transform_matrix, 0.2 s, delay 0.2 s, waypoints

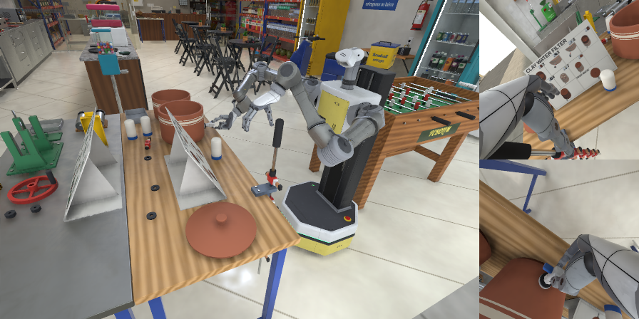R 705 -338 851, 100 2 0, 0 1 -100, 7, tips 16 34 134, 16 68 135, 7 48 68, -11 46 61. L 657 150 1055, 0 0 -100, -100 0 0, 104, tips 9 10 133, 25 -112 135, 6 -113 135, -11 -113 131. Base. Camera 1102 976 1481, -34 -77 -54, -92 38 4
right matrix: 0.021 -0.004 1.000 0.705 -1.000 0.014 0.021 -0.338 -0.014 -1.000 -0.004 0.851; gripper: 0.007; thumb: 0.016 0.034 0.134; index: 0.016 0.068 0.135; middle: 0.007 0.048 0.068; ring: -0.011 0.046 0.061
left matrix: 0.000 -1.000 -0.002 0.657 -1.000 0.000 0.002 0.150 -0.002 0.002 -1.000 1.055; gripper: 0.104; thumb: 0.009 0.010 0.133; index: 0.025 -0.112 0.135; middle: 0.006 -0.113 0.135; ring: -0.011 -0.113 0.131
base: 0.000 0.000 0.000

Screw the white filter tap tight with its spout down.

right matrix: 0.018 0.002 1.000 0.704 -0.987 -0.157 0.018 -0.338 0.157 -0.988 -0.001 0.851; gripper: 0.000; thumb: 0.020 0.068 0.119; index: 0.023 0.034 0.119; middle: 0.007 0.049 0.068
left matrix: 0.000 -1.000 -0.001 0.657 -1.000 0.000 0.001 0.149 -0.001 0.001 -1.000 1.056
base: 0.000 -0.001 -0.001
